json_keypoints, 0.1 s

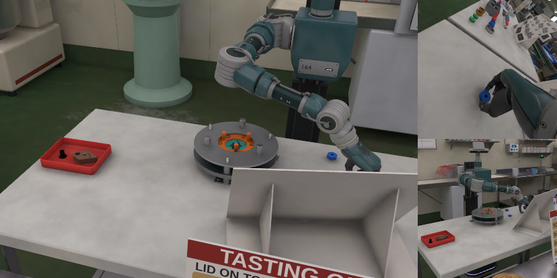R 512 180 18, 0 0 -100, 16 99 0, 16, tips 15 25 124, 16 67 125, 6 44 73, -10 40 65, -22 39 59. Base. Camera 1509 13 718, -82 -22 -52, -27 96 2
{"arm": {"points": [512.3, 180.3, 138.0, 509.7, 162.9, 18.0, 515.2, 198.0, 18.0], "thumb": [15.3, 24.6, 124.1], "index": [15.7, 66.8, 125.1], "middle": [5.9, 43.7, 72.8], "ring": [-9.7, 40.0, 65.2], "little": [-21.6, 39.4, 58.8]}, "base": [0.0, 0.0, 0.000]}

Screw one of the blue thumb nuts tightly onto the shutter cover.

{"arm": {"points": [512.3, 180.3, 139.8, 510.9, 170.3, 19.8, 514.1, 190.6, 19.8], "thumb": [16.3, 43.5, 119.1], "index": [17.7, 50.3, 120.3], "middle": [5.9, 43.7, 69.9], "ring": [-9.7, 40.0, 62.2], "little": [-20.5, 39.8, 55.9]}, "base": [0.0, 0.1, 0.000]}
